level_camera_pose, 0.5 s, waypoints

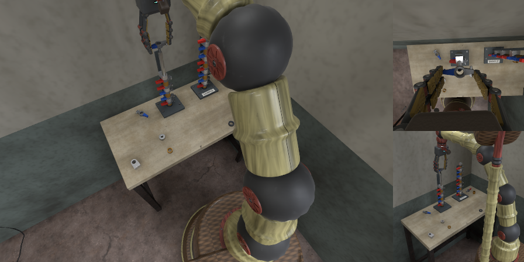R -134 410 621, -7 99 8, 85 1 52, 68. Base. Camera 1502, 0 85 52, 100 0 0
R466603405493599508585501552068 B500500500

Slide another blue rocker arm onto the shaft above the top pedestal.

R466619405494599508585501553059
